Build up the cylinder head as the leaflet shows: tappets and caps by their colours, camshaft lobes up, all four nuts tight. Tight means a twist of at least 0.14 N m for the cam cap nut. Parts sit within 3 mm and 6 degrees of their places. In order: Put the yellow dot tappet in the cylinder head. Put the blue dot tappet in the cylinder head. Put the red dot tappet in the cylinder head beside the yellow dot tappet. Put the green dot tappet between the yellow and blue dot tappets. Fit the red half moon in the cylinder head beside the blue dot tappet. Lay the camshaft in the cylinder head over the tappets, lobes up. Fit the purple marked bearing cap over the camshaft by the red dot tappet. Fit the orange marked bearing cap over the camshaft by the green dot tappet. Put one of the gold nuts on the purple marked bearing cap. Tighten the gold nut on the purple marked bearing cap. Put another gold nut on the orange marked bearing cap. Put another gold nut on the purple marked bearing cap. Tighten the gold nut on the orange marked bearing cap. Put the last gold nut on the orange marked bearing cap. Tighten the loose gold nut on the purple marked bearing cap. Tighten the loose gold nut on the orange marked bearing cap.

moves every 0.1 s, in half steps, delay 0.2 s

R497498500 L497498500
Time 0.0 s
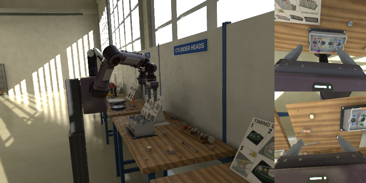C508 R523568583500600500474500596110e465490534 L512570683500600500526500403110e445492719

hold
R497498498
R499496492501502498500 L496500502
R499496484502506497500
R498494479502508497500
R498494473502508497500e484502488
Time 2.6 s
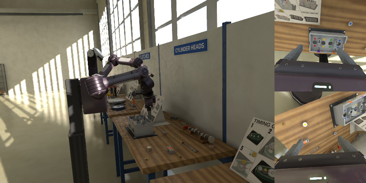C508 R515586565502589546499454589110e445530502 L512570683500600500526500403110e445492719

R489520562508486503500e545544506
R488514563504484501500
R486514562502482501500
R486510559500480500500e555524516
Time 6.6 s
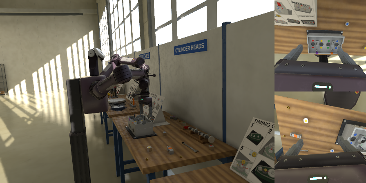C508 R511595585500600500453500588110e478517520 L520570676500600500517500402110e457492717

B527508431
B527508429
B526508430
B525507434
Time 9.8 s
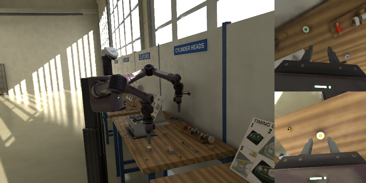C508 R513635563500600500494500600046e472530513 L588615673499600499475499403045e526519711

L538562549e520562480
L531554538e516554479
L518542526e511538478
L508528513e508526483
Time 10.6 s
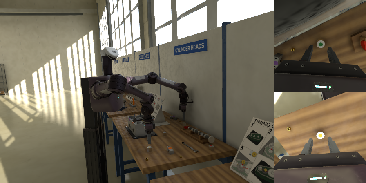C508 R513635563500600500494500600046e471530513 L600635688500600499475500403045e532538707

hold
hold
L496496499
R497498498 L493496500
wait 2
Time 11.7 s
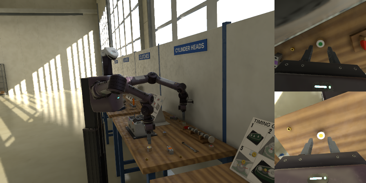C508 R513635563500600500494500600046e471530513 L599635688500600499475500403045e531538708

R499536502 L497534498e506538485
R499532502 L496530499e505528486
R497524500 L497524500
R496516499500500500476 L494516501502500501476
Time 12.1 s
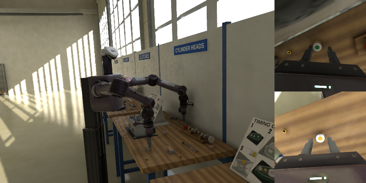C508 R513643564500600500494500600046e474536513 L600642687500600500475500403045e532544706

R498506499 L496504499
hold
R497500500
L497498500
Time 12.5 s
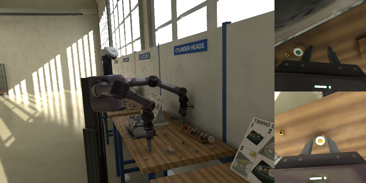C508 R513645563500600500494500600036e474537513 L600645687499600500475500403031e533545705

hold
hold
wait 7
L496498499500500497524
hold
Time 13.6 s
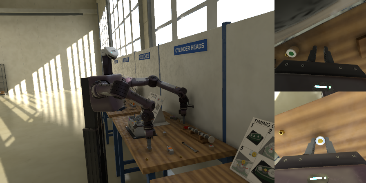C508 R513645563500600500494500600031e474537513 L600645687499600500475500403021e533545705

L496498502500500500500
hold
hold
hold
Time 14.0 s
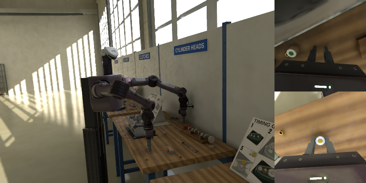C508 R513645564500600500494500600031e474537513 L600645688500600500475500403031e532545706

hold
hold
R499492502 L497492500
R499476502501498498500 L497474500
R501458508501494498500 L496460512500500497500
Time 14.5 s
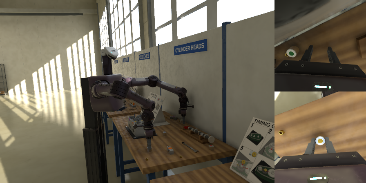C508 R513645564500600500494500600031e474537513 L600645688500600500475500403045e532545706

R505444524500486500500 L495454536499500494500
R507440538499478502500 L497458558498500493500
R509446542500470500500 L499468572497500490500
R510452540500468500500 L499478574496500489500
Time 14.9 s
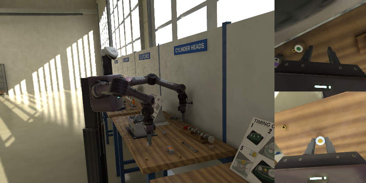C508 R514636567500600500486500599031e474534514 L599637693503600500475500403045e531541711

R510454540500468500500 L500484567497500490500
R510454540500468500500e524468528 L498494553499500492500
R508456539500474500500e524468531 L498506533e492500511
R508460536500480500500 L497512518
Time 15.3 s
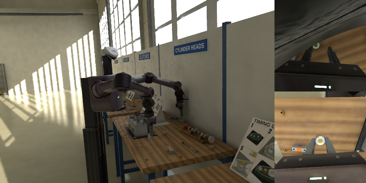C508 R516624577500600500460500591031e479526520 L600633709511599497475500403045e523538726

R507468528500486500500 L498506506
R505480516
R500490507
hold
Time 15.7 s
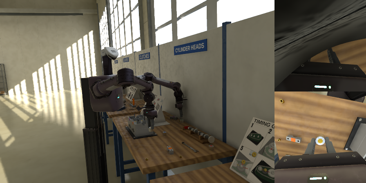C508 R518617584500600500450500587031e483522524 L600635712512599497475500403045e522538727

hold
hold
L497514498
L498530496
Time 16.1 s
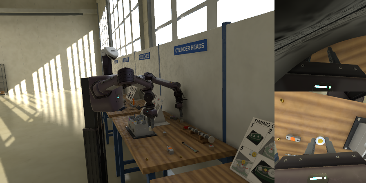C508 R518617584500600500450500587031e483522525 L600635712512599497475500403045e522538727

L498536496
L497532498
L496526499
L496518499498500499476
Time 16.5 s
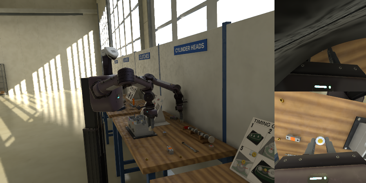C508 R518617584500600500450500587031e483522525 L600642711511599497475500403045e524542725

L497508498
L496502499
hold
L497498500
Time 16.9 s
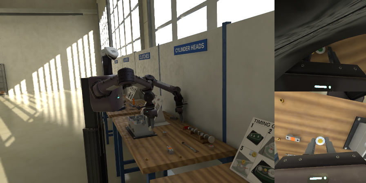C508 R518617584500600500450500587031e483522525 L600645711512599497475500403045e524544725

L498498499
hold
hold
hold
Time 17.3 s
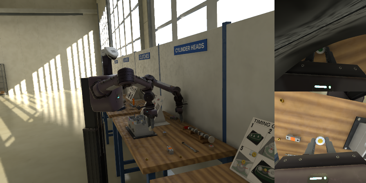C508 R518617584500600500450500587031e483522525 L600645711512599497475500403030e524544725

L497480498501502498500
L495460494501506498500
L492444481500512500500
L487438470500518500500
L486440465500522500500
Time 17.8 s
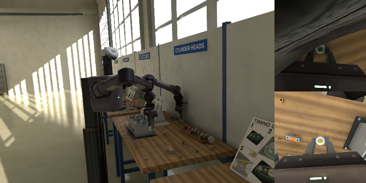C508 R518617584500600500450500587031e483522525 L599640711512599497472500404030e522540727

L488448463500526500500
L488456463500530500500
L488460466502530501500
L487460468502532501500
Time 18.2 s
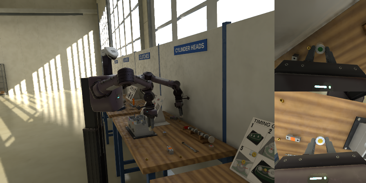C508 R518617584500600500450500587031e483522525 L597628703512599494455500411030e521535728

L484462468500534500500
L480464470500534500500
L479464472500534500500
L474464471499534502500
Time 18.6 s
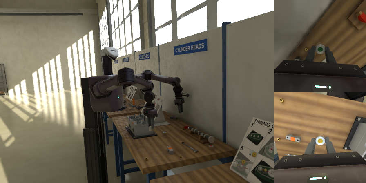C508 R518617584500600500450500587031e483522525 L595621697510599493437500423030e521532728

L467466470499534502500
L460466470500534500500
L450464470500534500500e486478509
L433462470500532500500e480478517
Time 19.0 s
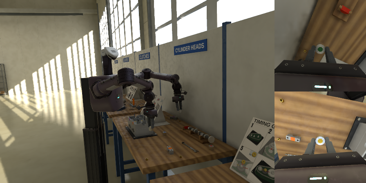C508 R518617584500600500450500587031e483522525 L590614690507599490419500442030e519528729

L417464470500528500500e472486527
L411470476500518500500
L410476480500508500500
L410480483
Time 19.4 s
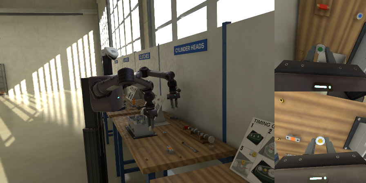C508 R518617584500600500450500587031e483522525 L574606683505599489406501465030e511525736

L408484483
R498498499500498500500 L414490485
L427498488e481504516
L450506490
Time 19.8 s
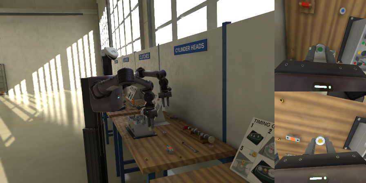C508 R518617584500600500450500587031e483522525 L554602679505599488406501467030e503528744

L470512493
L485510496
hold
hold
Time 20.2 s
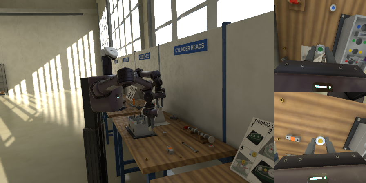C508 R518617584500600500449500586031e483522525 L545603677505599488406501467030e501528746

hold
R496494499 L497492500
R497482498e500482500 L498480499e505480496
R498464499e500464500 L497464498e506462495
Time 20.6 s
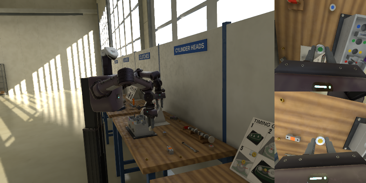C508 R518616584500600500449500586031e483522525 L545604677504599488406500467030e501529746

R498452499e500456500 L497452498e505454496
R496448499e498456499 L496448499e504454495
R496452499e500458500 L497452500e505456496
R498458499e502460501 L498458499e505456496
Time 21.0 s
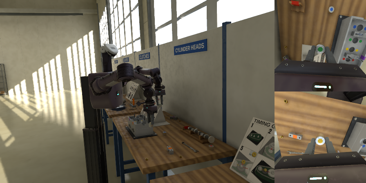C508 R518608584500600500449500586031e483515525 L545595677505599488406500467030e501522746

R498468499e503464502 L498468499e505460496
R498484499e504478501 L498482499e505472496
Re503494500 Le505490496
hold
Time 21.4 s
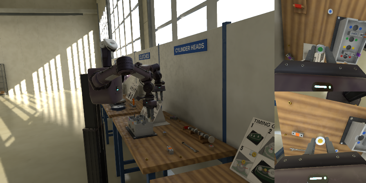C508 R518600584500600500449500586031e482506525 L545588677505599488406500467030e501513746

L496496499
hold
hold
B500499504
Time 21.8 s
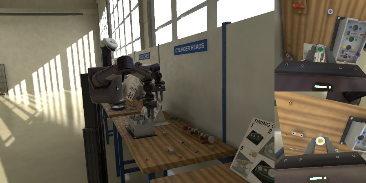C508 R518600584500600500449500586031e483505525 L545588677505599488406500467030e501512746

B499497511
B498495520
B498493530
B498490539
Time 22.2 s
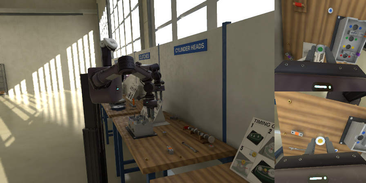C508 R519600585500600500448500585031e484505525 L544588679505599488406500465030e499512746

B498488546
B497486553
B497485560
B496483566
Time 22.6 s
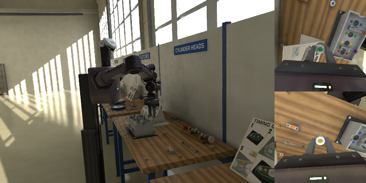C508 R522600593500600500437500578031e494505528 L535587689506599489412500453030e484512750

B496482571
B496481575
B496480578
B496480579
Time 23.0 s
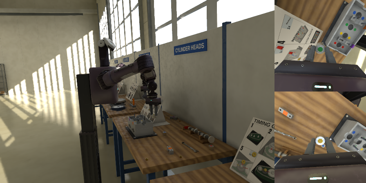C508 R526600606500600500422500563031e511505536 L518587703508599491423500436030e457512752

B496480580
B497480579
B497480577
B496481575
